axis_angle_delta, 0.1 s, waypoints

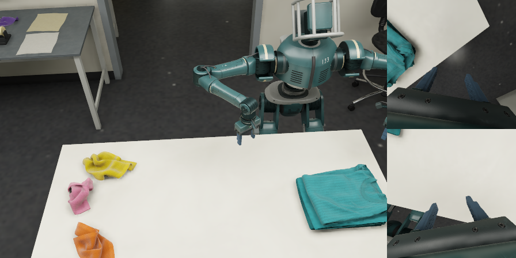R 379 -331 973, -1 0 -100, 49 -87 -1, 68. L 387 330 972, 1 -1 -100, -64 77 -1, 66. Base. Camera 1588 -567 2281, -70 0 -71, 3 100 -4

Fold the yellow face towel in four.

right position: 0.0 0.0 0.0
left position: 0.1 -0.1 0.0; rotation: 0.64 0.04 -0.77 0.5
base: -0.1 -1.7 0.0
